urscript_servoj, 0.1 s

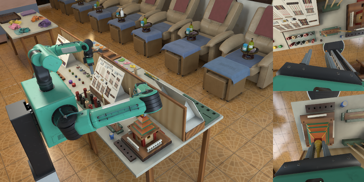R joints 104 26 -119 99 -81 66 59, 580 -104 1101, 0 0 -100, -15 99 0, 25. L joints 97 74 -80 124 101 -103 34, 445 362 1277, 0 0 -100, -29 -96 0, 46. Torso joints 821. Base. Camera -96 -1175 2166, 42 71 -57, 83 -55 -7
servoj([1.8101, 0.4620, -2.0735, 1.7318, -1.4108, 1.1509, 1.0355]) # right
rq_move(196) # right
servoj([1.6917, 1.2861, -1.3900, 2.1556, 1.7622, -1.8001, 0.6001]) # left
rq_move(148) # left
set_torso([0.821])
set_base([0.000, 0.000, 0.0000])

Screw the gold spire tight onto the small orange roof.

servoj([1.8163, 0.4605, -2.0819, 1.7309, -1.4042, 1.1463, 1.2846]) # right
rq_move(221) # right
set_base([0.000, 0.000, -0.0001])
